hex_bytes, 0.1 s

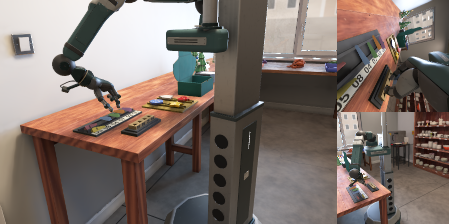R -220 289 942, 47 85 -23, 55 -8 83, 12, tips 15 28 124, 16 65 125, 6 43 74. Base. Camera 384, -1 32 95, 100 3 0

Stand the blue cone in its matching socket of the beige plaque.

800800800800800800E278008008008008008008008008009127FE7CE
